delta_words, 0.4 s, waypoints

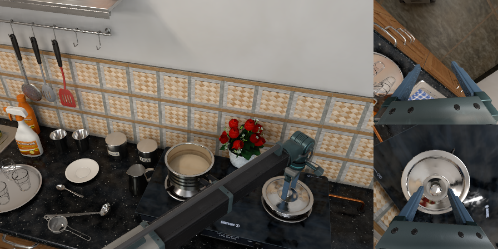R 388 1035 885, 0 100 -1, -65 0 -76, 62. L -972 1033 761, 0 100 0, -83 0 -56, 80. Camera 2014, 0 63 78, 100 0 0

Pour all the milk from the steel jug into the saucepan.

R left 38 up 3 away 7 tipaway 6 tipleft 7 L right 0
